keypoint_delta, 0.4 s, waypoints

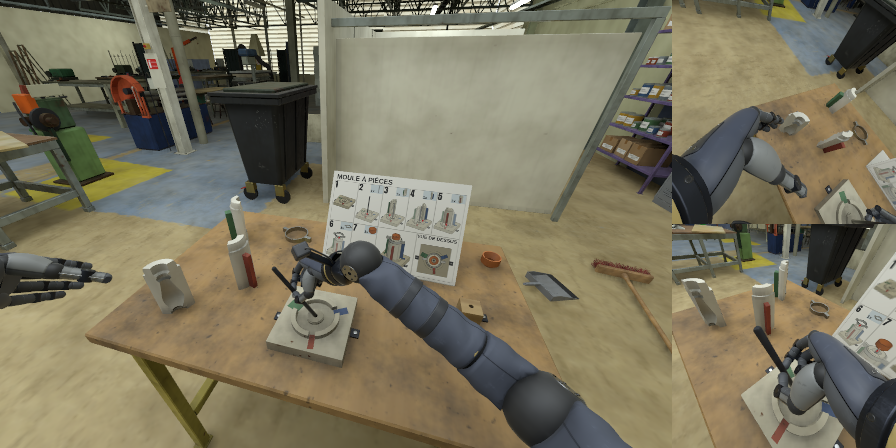R -96 450 416, -51 85 -13, -27 -1 96, 0, tips 18 34 106, 19 55 108, 6 44 64, -10 41 58, -22 41 52. L -399 294 316, 56 62 55, 82 -30 -49, 96, tips 15 12 123, 21 -106 124, 4 -106 125, -13 -107 122, -28 -104 102. Base. Head 15 32. Camera 573, 0 53 85, 100 0 0

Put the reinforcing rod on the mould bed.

R516505505481488500483488491t500503499i501496498m500500500r500499501l500500500 L500500500
